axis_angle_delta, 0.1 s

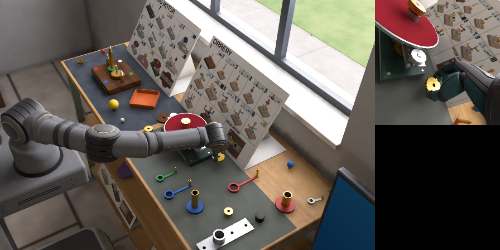R 586 -216 40, 0 0 -100, 80 60 0, 32, tips 13 17 105, 20 61 106, 5 62 105. Base. Camera -1 -1002 1043, 38 64 -66, 86 -51 0

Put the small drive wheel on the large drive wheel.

position: -0.4 2.5 5.9; rotation: 0.03 0.03 -1.00 1.2; gripper: 1.8; thumb: 0.1 1.4 -0.3; index: -0.1 -0.8 -0.1; middle: 0.0 -0.7 -0.2
base: 0.0 0.0 0.0
